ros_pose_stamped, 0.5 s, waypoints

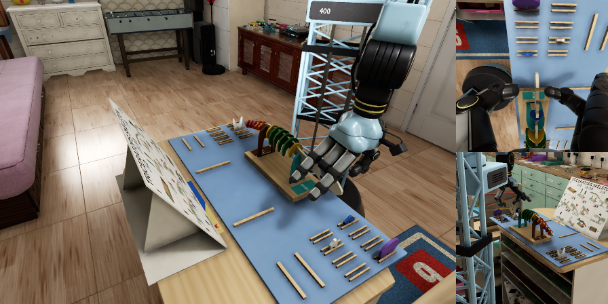R 668 137 919, 3 -6 -100, 79 -61 6, 44, tips 0 -35 158, 30 119 162, 0 32 160, -30 125 157. Base. Camera 1263 129 1348, -74 -38 -56, -46 89 -1
pose: {position: {x: 0.6685, y: 0.1366, z: 0.9187}, orientation: {x: 0.896, y: 0.443, z: 0.000, w: 0.031}}
gripper: {position: 0.0439}
thumb: {thumb_x: 0.0000, thumb_y: -0.0348, thumb_z: 0.1579}
index: {index_x: 0.0303, index_y: 0.1195, index_z: 0.1616}
middle: {middle_x: 0.0000, middle_y: 0.0324, middle_z: 0.1598}
ring: {ring_x: -0.0303, ring_y: 0.1246, ring_z: 0.1569}
base: {forward: 0.0000, left: 0.0000, turn_left: 0.000}

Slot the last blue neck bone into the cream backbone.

pose: {position: {x: 0.6934, y: 0.1779, z: 0.8413}, orientation: {x: 0.903, y: 0.427, z: -0.015, w: 0.055}}
thumb: {thumb_x: 0.0000, thumb_y: -0.0350, thumb_z: 0.1579}
index: {index_x: 0.0303, index_y: 0.1210, index_z: 0.1598}
middle: {middle_x: 0.0000, middle_y: 0.0325, middle_z: 0.1597}
ring: {ring_x: -0.0303, ring_y: 0.1245, ring_z: 0.1570}
base: {forward: -0.0001, left: 0.0000, turn_left: 0.000}
